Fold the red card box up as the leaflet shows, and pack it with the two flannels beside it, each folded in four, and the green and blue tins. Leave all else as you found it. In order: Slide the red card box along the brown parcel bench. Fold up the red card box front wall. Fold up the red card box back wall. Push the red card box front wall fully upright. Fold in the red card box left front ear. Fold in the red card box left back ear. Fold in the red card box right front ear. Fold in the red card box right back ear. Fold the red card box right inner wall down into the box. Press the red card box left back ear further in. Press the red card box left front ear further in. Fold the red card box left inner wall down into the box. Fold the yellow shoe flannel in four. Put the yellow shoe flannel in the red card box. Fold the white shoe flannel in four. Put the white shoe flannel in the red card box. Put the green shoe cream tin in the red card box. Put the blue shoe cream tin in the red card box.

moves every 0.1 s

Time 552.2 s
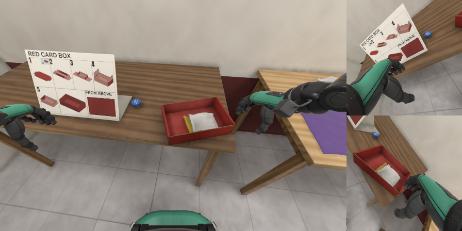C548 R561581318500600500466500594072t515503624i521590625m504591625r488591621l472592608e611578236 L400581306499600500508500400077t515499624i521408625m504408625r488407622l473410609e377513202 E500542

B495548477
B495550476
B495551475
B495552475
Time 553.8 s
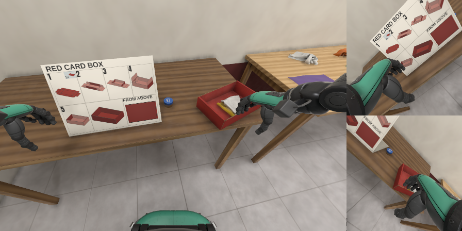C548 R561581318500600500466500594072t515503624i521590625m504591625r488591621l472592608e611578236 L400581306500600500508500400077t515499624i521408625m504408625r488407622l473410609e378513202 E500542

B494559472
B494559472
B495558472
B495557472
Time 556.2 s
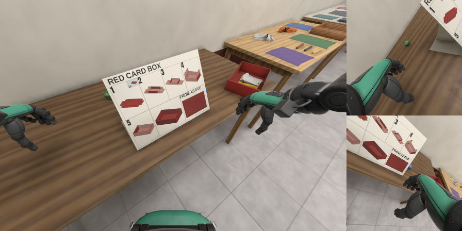C548 R561581318500600500466500594072t515503624i521590625m504591625r488591621l472592608e611578236 L400581306500600500508500400077t515499624i521408625m504408625r488407622l473410609e378513202 E500542

B498520491
B498517492
B498514493
B499511494
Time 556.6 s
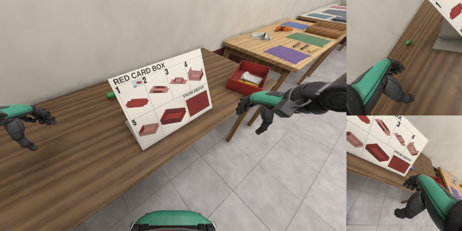C548 R561581318500600500466500594072t515503624i521590625m504591625r488591621l472592608e611578236 L400581306500600500508500400077t515499624i521408625m504408625r488407622l473410609e378513202 E500542

B499509496
B499506497
hold
hold
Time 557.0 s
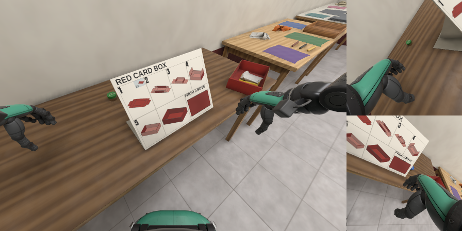C548 R562581318500600500466500594072t515503624i521590625m504591625r488591621l472592608e611578236 L400581306500600500508500400077t515499624i521408625m504408625r488407622l473410609e378513202 E500542

hold
hold
hold
hold
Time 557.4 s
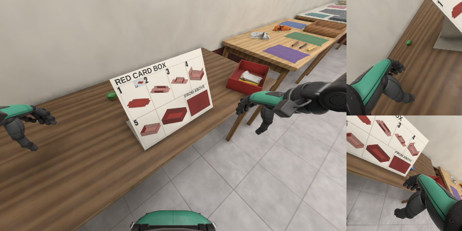C548 R561581318500600500466500594072t515503624i521590625m504591625r488591621l472592608e611578236 L400581306500600500508500400077t515499624i521408625m504408625r488407622l473410609e377513202 E500542

E507498
E530492
E560483
E583477
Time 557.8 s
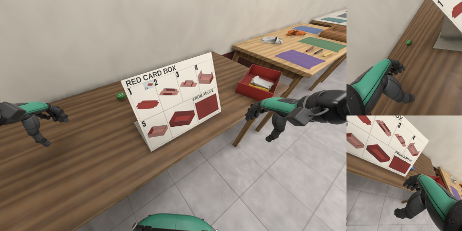C547 R567581313500600500472500596072t515503624i521590625m504591625r488591621l472592608e611578229 L405581311500600500502500400077t515499624i521408625m504408625r488407622l473410609e376514210 E504541

E587475
E568481
hold
hold
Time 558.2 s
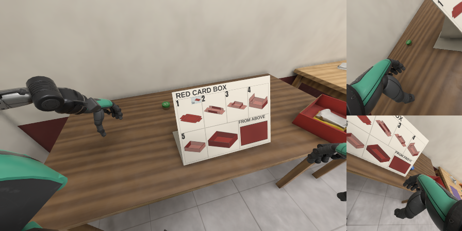C541 R592584284500600500507500600072t515503624i521590625m504591625r488591621l472592608e604580189 L439584337500600500467500405077t515499624i521408625m504408625r488407622l473410609e377516252 E524535

hold
hold
hold
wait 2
L502500514
